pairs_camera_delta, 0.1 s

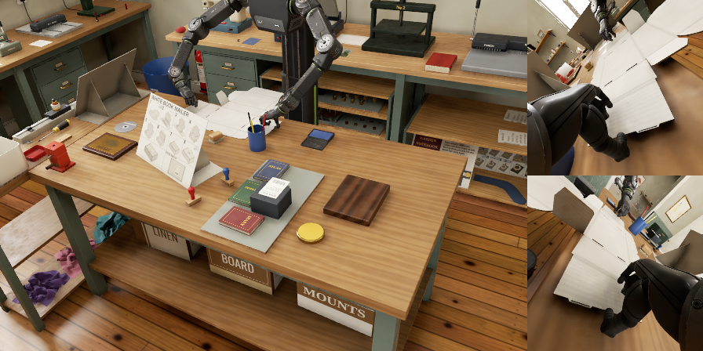R -382 -374 2533, 16 86 49, 61 30 -73, 31, tips 12 8 92, 13 68 91, 5 37 63, -8 34 56, -18 33 50. L 27 -237 2292, -5 79 61, 96 22 -20, 31, tips 12 -8 91, 13 -67 91, 5 -37 63, -8 -33 56, -18 -33 50. Base. Camera 1155, -7 -81 -58

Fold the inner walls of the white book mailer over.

R: position x=+9 y=-15 z=-17 rotation rx=-0.2 ry=+0.1 rz=-0.2 grip=-15 thumb thumb_x=+2 thumb_y=+4 thumb_z=-2 index index_x=+0 index_y=+0 index_z=+0 middle middle_x=+0 middle_y=+0 middle_z=+0 ring ring_x=+0 ring_y=+0 ring_z=+0 little little_x=+0 little_y=+0 little_z=+0 | L: position x=-10 y=-20 z=-7 rotation rx=+0.2 ry=-0.1 rz=+0.1 grip=-3 thumb thumb_x=+2 thumb_y=-3 thumb_z=-1 index index_x=+0 index_y=+0 index_z=+0 middle middle_x=+0 middle_y=+0 middle_z=+0 ring ring_x=+0 ring_y=+0 ring_z=+0 little little_x=+0 little_y=+0 little_z=+0 | base forward=+0 left=+0 turn_left=+0.0
